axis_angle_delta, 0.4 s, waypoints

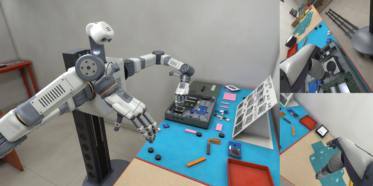R 460 -340 305, 0 0 -100, 99 17 0, 96, tips 15 -12 123, 21 106 124, 4 106 125, -13 107 122, -28 104 102. L 408 290 80, 1 0 -100, -1 100 0, 33, tips 15 -14 124, 15 -81 125, 6 -43 74, -10 -41 64, -22 -39 59. Base. Camera 701 -709 628, -46 79 -41, 87 48 -5

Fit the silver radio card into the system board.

right position: 0.0 0.0 0.0
left position: 0.0 0.0 1.2; rotation: 0.05 1.00 -0.01 0.1; gripper: 3.4; thumb: 0.0 0.0 0.0; index: 0.0 0.1 0.0; middle: 0.0 0.0 0.0; ring: 0.0 0.0 0.2; little: 0.1 0.0 0.0
base: 0.0 0.0 0.0
